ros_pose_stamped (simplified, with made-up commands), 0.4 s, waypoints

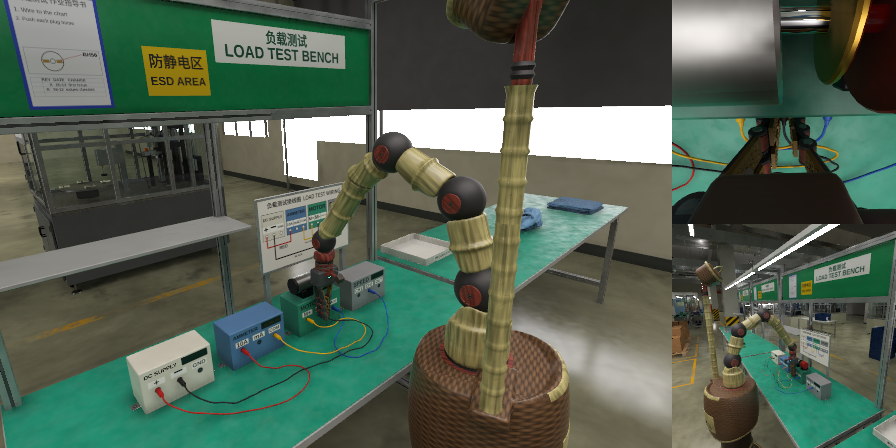R 571 -147 73, 4 -2 -100, -32 -95 1, 11. Base. Camera -71 951 785, 45 -85 -29, -89 -46 -3
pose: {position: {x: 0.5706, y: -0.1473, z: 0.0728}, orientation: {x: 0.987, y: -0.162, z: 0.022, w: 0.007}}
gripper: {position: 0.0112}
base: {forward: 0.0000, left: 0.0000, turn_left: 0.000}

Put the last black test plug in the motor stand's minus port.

pose: {position: {x: 0.5697, y: -0.1472, z: 0.0720}, orientation: {x: 0.987, y: -0.162, z: 0.019, w: 0.003}}
gripper: {position: 0.0254}
base: {forward: -0.0001, left: 0.0000, turn_left: 0.000}
